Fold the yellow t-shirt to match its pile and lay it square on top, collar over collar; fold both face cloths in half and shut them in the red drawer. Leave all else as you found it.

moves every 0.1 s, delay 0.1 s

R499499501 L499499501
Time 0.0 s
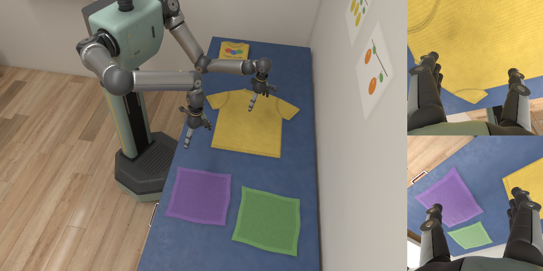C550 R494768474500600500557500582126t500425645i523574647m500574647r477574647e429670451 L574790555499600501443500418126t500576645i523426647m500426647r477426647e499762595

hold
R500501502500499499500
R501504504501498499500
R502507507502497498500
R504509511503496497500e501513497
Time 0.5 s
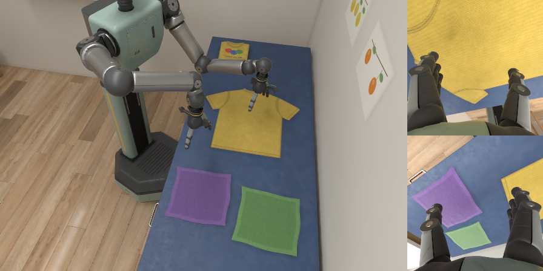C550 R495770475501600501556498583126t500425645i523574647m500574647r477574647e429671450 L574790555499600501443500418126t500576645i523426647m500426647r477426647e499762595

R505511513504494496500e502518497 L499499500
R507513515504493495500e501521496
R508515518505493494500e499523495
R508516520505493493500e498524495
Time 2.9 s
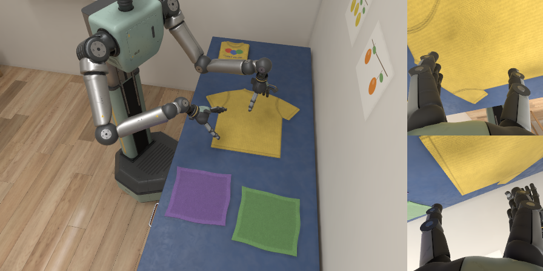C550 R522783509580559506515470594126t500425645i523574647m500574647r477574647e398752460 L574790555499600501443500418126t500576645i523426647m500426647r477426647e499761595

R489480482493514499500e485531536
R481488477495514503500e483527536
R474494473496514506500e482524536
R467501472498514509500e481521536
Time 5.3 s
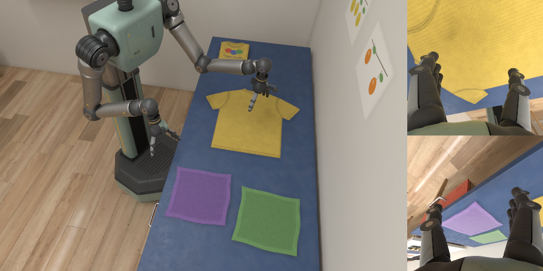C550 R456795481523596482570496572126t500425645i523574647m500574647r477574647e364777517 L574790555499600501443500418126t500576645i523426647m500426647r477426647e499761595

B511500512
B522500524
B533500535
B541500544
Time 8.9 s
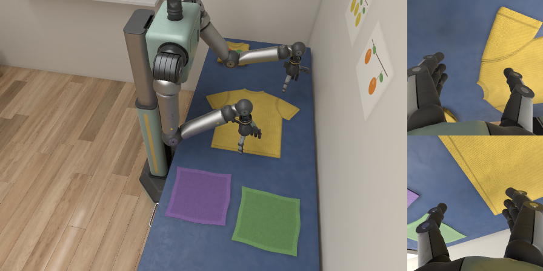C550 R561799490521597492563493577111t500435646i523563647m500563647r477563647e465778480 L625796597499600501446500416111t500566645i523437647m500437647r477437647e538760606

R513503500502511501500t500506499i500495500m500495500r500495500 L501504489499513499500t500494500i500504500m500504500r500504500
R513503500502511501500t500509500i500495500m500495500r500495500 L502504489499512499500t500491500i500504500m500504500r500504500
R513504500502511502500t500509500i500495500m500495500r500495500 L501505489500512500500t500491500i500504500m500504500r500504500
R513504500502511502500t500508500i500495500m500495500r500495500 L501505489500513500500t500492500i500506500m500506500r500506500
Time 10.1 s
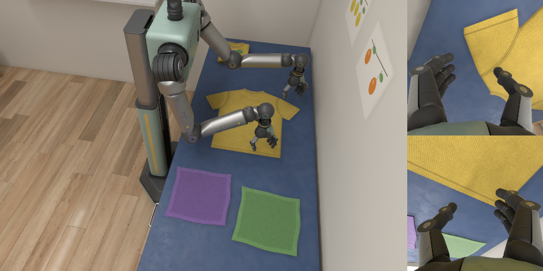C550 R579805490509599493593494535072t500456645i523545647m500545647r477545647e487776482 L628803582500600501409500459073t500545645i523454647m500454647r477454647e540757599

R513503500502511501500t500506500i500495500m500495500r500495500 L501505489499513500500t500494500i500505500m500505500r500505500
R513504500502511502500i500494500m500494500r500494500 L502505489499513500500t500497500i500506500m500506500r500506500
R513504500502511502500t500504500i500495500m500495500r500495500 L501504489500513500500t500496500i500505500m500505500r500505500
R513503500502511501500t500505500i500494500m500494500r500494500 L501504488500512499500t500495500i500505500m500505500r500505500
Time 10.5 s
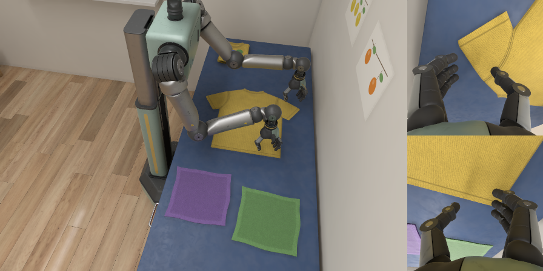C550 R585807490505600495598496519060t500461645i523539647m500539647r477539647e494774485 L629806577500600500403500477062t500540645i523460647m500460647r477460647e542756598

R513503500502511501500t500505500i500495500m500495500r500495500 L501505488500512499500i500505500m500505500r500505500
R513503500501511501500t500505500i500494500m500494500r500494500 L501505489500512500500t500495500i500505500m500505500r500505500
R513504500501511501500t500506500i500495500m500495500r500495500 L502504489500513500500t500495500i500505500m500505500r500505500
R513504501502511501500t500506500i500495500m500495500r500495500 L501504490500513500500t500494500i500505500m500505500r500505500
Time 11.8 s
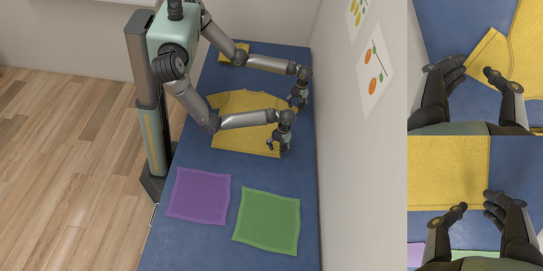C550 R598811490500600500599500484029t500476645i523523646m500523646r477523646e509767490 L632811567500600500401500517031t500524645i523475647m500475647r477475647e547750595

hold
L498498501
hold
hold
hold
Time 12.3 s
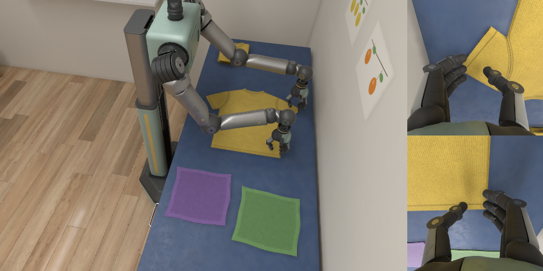C550 R598811490500600500599500484029t500476645i523523646m500523646r477523646e509767490 L632811567500600500401500517031t500525645i523476647m500476647r477476647e547750595

R499500500 L498499500
R499502499 L498502501
R499504499 L498504502
R499504499 L498504502
R499504499 L498504501
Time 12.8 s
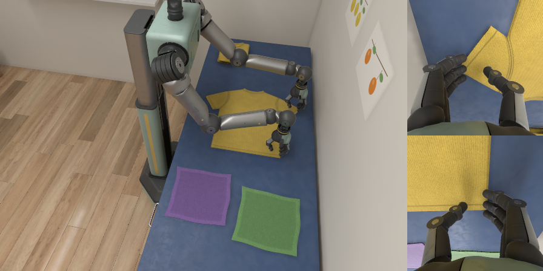C550 R598813490500600500599500484029t500476645i523523646m500523646r477523646e509768490 L631812567500600500401500517031t500525645i523476647m500476647r477476647e547750595

R500505499 L498504501
R500505499 L498505501
R499504500 L498505501
R499504500500501500500 L499505501
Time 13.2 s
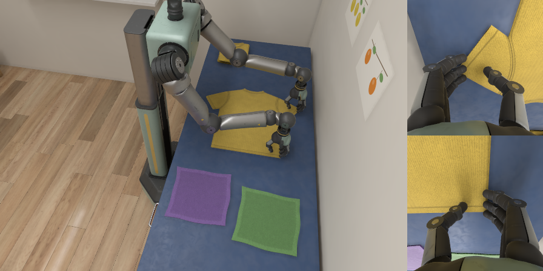C550 R598815489500600500599500484029t500476645i523523646m500523646r477523646e509768491 L631815568500600500401500517031t500525645i523476647m500476647r477476647e546751596

R499505500 L499504501
R499505500 L499503500
R499499500 L499499500
Rr500501501 L499497500
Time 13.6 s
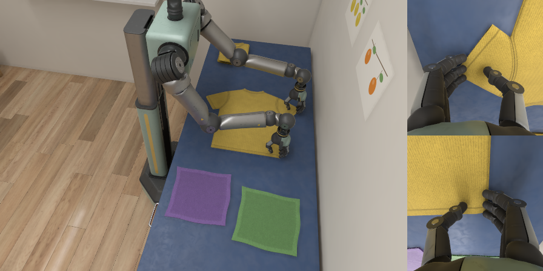C550 R598816489500600500599500483028t500476645i523522646m500522646r477522646e509768492 L631817568500600500401500516031t500525645i523476647m500476647r477476647e547751596

hold
hold
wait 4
R499501500 L499500500
L499502500
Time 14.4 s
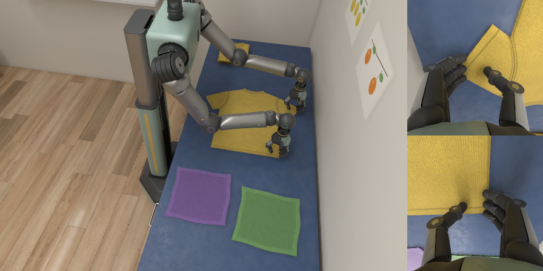C550 R598816489500600500599500483029t500476645i523522646m500522646r477522647e509768492 L631816568500600500401500517031t500525645i523476647m500476647r477476647e547751596

R498502500 L499502500
Rr500502500 L499502500
L499502500
Rr500502501 L499503501
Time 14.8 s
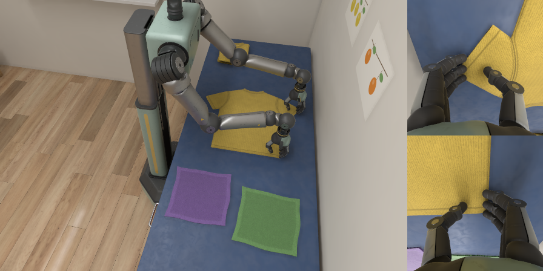C550 R598816489500600500599500483029t500476645i523522646m500522646r477522646e509768492 L631818568500600500401500516031t500525645i523476647m500476647r477476647e547750596

R499502500 L499502501
Rt500502501i500499501m500499501r500499501 L498502500t500499500i500502500m500502500r500502500
R498502500t500503499i500499500m500499500r500499500 L498502500t500496500
R497503501t500510497i500495499m500495499r500496499 L497503500t500491498i500505499m500505499r500505499
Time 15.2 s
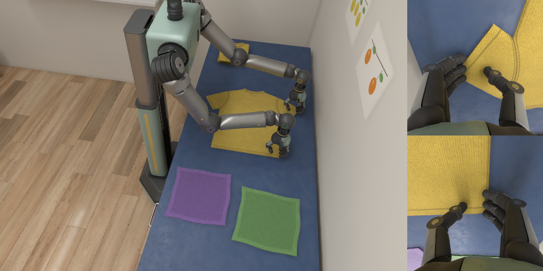C550 R598816489500600500599500483028t500476645i523522646m500522646r477522646e509768492 L631819568500600500401500517031t500525645i523476647m500476647r477476647e547750597

R496503501t500517494i500491498m500491498r500491498 L496503501t500484495i500508498m500509498r500509498
R496502501t500520492i500489497m500489497r500490497 L496503501t500479492i500512497m500512497r500512497
R496501500t500516494i500491498m500491498r500491498 L497502501
R497501500i500493498m500493498r500493498 L496501501i500508498m500507498r500507498
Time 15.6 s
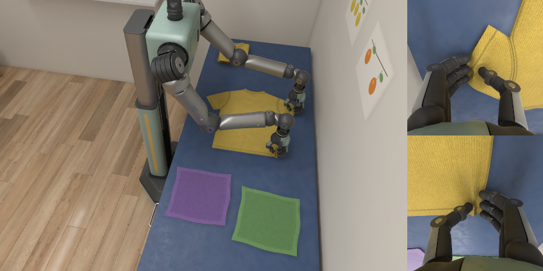C550 R597817490500600500599500483007t500490640i523514645m500514645r477514644e508768492 L630820568500600500401500517009t500512641i523484645m500485645r477485645e546751597

R497501501t500504499i500496499m500495499r500496499 L496501501t500495499i500505499r500505499
R497501501t500503500i500498500r500498500 L496502501t500498500i500502500m500504500r500503500
R497502501t500502501m500495500r500499501 L496502501t500498501r500501501
R497502501t500505498i500497500m500493498r500497500 L496502501t500495499i500502500m500507499r500502500
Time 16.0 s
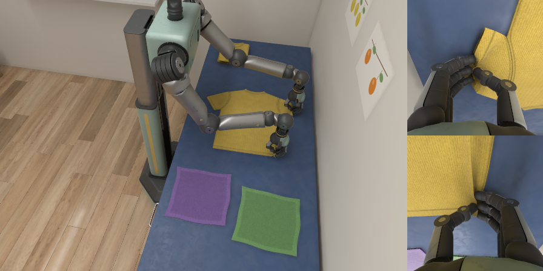C550 R597817490500600500599500483000t500496639i523508643m500512644r477508643e507768492 L630820568500600500401500516000t500505639i523492643m500487644r477492643e545752597

R496502501t500505498m500492498 L496503501i500503500r500503500
R496503501t500509496i500495499m500490497r500495499 L495504501t500491496i500505499m500510498r500505499
L495503501t500491496r500505499
R496503501t500510496i500496499m500489497r500496499 L495503501t500490495i500504499m500512497r500505499
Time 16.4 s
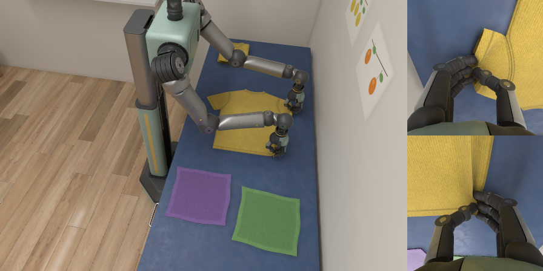C550 R596817490501600500599499483000t500496639i523506643m500512645r477506643e507769491 L629820568501600500401501516000t500504640i523494643m500487645r477494643e545753597

Rt500510495i500496499m500488497r500497499 L495503501t500489495i500504499
R496503501t500510495i500496499m500487496r500497499 L495504501t500489494m500513496
Rt500510495i500496499m500486496 Lt500488494m500514496r500502499
Rt500510495r500497500 L497503501i500502500r500502499
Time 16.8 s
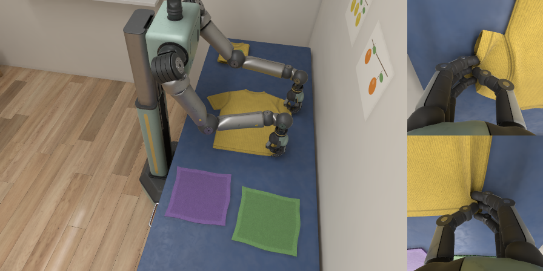C550 R596816490501600500599499483000t500498640i523503643m500513646r477502642e506769491 L628820568501600500401501517000t500503640i523498642m500486645r477498643e544754597

R498503500
Rt500510495i500497499m500485495 Lm500515496
R498503500i500496498r500498499 Lt500488493i500502499
Rm500484495 Lr500502500
Lm500516496
Rr500499500
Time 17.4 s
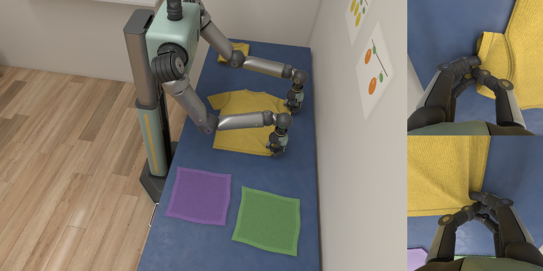C550 R595816490501600500599499483000t500501639i523501643m500512647r477499642e506769491 L628819568501600500401501517000t500503641i523500642m500486646r477500642e544754597

Rt500509495i500497499r500499500 Lt500487493m500516495
hold
R498502500i500497499m500484494r500499500 L496501501
R498498500500499501500i500496499 L495490501501500501500r500502499
R498494500r500499500 L495480500t500486492i500502500m500517495
R496491500t500509495m500484494 L494476500m500517494
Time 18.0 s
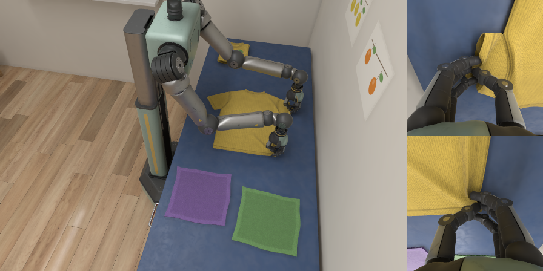C550 R595816490500600500599500484000t500502639i523500643m500512647r477498642e506769491 L627818569500600500401500517000t500503641i523501642m500486647r477501642e543755597

R495491500500500498500t500510495r500499500 L491478502500499498500m500518494
R495492501499500496500m500483493 L488479503499499497500i500502500r500501500
R494492501499500495500i500497499r500499500 L485478503499500496500
R493493501499500495500t500510494m500482493r500498500 L483479503499501495500t500491495m500520492r500502500
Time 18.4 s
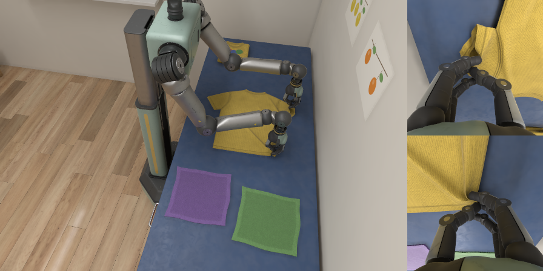C550 R594813490503600500599497484000t500502640i523498642m500512648r477497642e504770490 L624809569503600500401503516000t500497639i523503642m500486649r477502642e538758595

R493494501498500494500 L481481504499500494500
R493494501498500493500t500511494 L480482504499500493500
R492494502499500493500i500498499m500481492 L478483504499500493500i500501500
R491495502499500493500 L477485505499500494500t500491495
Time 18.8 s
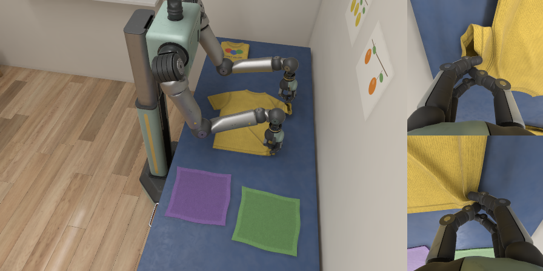C550 R591810490512599497598488484000t500502640i523497642m500512648r477495642e497773488 L617800570512599498402512516000t500497639i523503642m500485649r477504642e528765594

R490495502499500493500t500511493i500497499r500499499 L476488506499500494500i500501499
R490496502498500494500 L477490505498500494500i500501499m500521492r500501500
R491497502498500494500 L477492504498500494500t500491495
R491498502499500494500 L480495504499500495500
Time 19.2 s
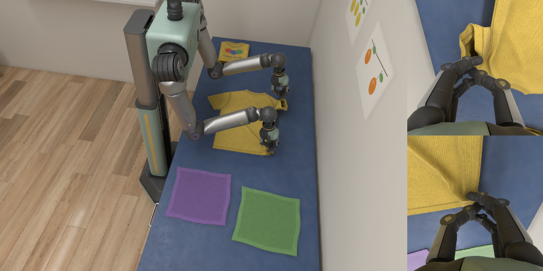C550 R588808491522598496596478485000t500503640i523495642m500512649r477495641e489775486 L607795572522597497404522516000t500496639i523505641m500485649r477504642e515771594

R493498502500500496500m500480492 L484497503500500496500i500501500m500521491
R496498501500500498500 Lt500490494r500501500
L498500501m500522491
R500500500 L500500501
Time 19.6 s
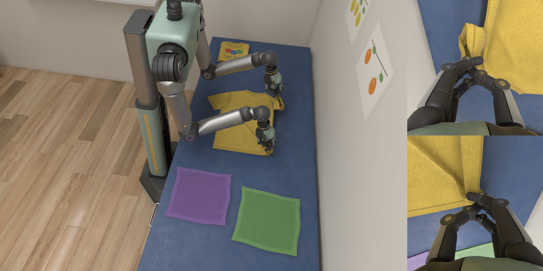C550 R585807492528596495595472484000t500503640i523494641m500512649r477494641e484777485 L601793573528596496405529516000t500496639i523505641m500486650r477505642e508774596

Rt500511493
Li500501500
hold
Rr500499500
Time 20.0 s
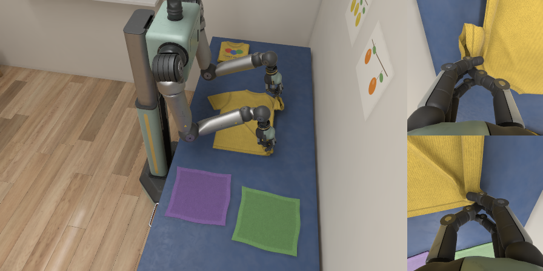C550 R585807491528596495595472485000t500503640i523494641m500512649r477494641e484777485 L601793573528596496405528516000t500496639i523506641m500486650r477506642e508774595

Lt500490494r500501500
R499499500 L498499501499500499500
R495494500499500497500 L490496503499500497500
R491489500499501495500 L481493506498500495500e479505501
R488492501499501494500 L474496507498500494500e471507505
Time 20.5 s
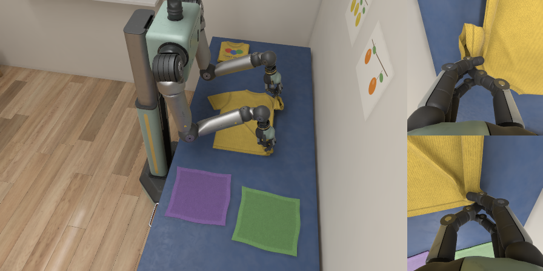C550 R585807491529595495594470485000t500503640i523494641m500512649r477494641e483777485 L600793573530595495406530516000t500496639i523506641m500485650r477506642e505775596

R487498502498500493500 L471501506498500493500t500490494m500523491e467508514
R488502503498500493500 L472506506499500493500e466508523
R489503503499500493500 L473509506499500493500
R489504503499500493500 L474511506498500494500t500489494i500501500m500523490
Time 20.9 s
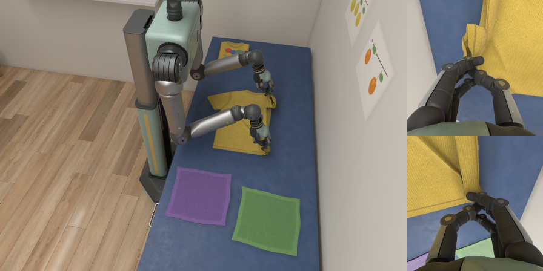C550 R580805492539592493591461485000t500503640i523494641m500512649r477493641e474778482 L588793575539592493410540515000t500496639i523506641m500486650r477507642e491779601

R489504503498500493500 L474513506498500494500
R489505502498500494500 L476515505499500494500r500501499
R491505502499500495500 L478517503499500495500t500489493i500501500m500524490
R493505502499500496500 L483516502498500496500
